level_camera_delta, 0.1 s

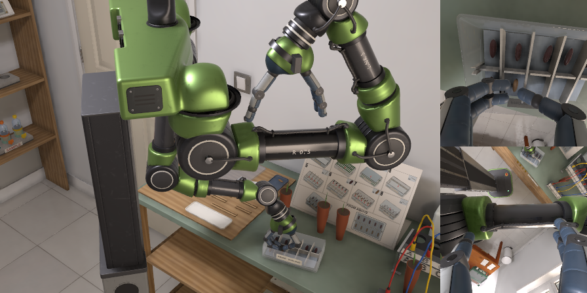R 129 483 893, 0 100 0, 98 0 21, 126, tips 0 -75 146, 12 74 147, -12 74 147. L 208 1246 1297, 0 100 0, 92 0 -39, 10, tips 0 14 129, 12 -13 131, -12 -13 131. Base. Camera 2128, 0 54 84, 100 0 0

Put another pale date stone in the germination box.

R500500500 L500497500500500500502t500501500i500499500m500499500 B500500500
